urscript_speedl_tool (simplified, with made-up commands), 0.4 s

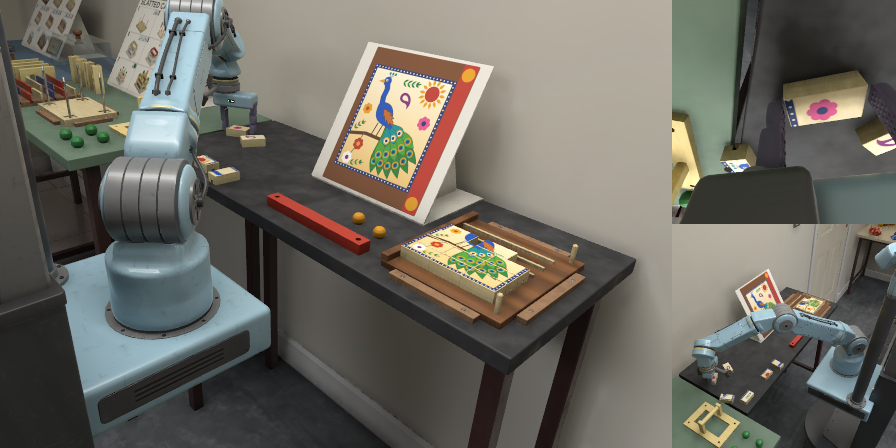R -256 421 1381, 0 100 0, 95 0 -32, 64. Base. Camera 443, 2 45 90, 100 -4 0

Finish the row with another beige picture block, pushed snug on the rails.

speedl(in_tool([0.000, 0.000, 0.000, 0.00, 0.00, 0.00]), a=5)
rq_move(166)
set_base([0.000, 0.000, 0.000])
